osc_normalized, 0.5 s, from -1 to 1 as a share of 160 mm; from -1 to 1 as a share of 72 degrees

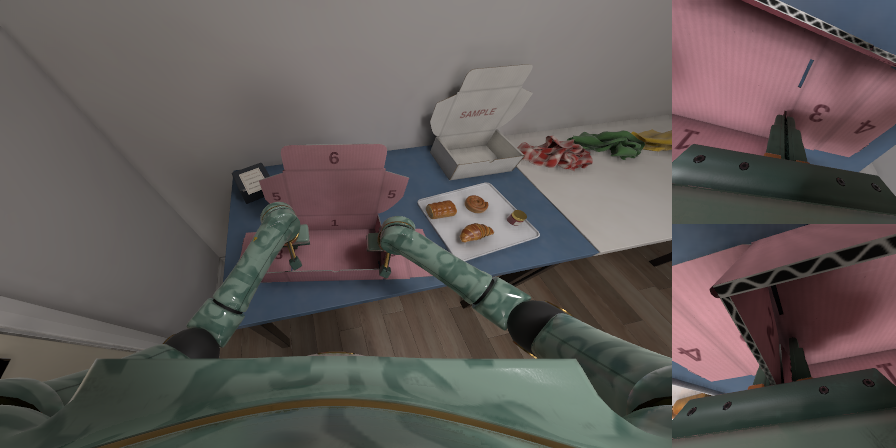R 467 -143 18, 39 1 -92, -2 100 0, 16. L 456 133 42, 26 4 -97, -13 99 0, 2. Base. Head 0 55. Camera 110 0 653, 57 0 -82, 0 -100 0

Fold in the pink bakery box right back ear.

[0.002, 0.001, -0.019, 0.002, 0.002, 0.000, 1.00, 0.000, 0.000, 0.000, 0.000, 0.000, 0.000, 1.00, 0.000, 0.000, 0.000, 0.000, 0.000]
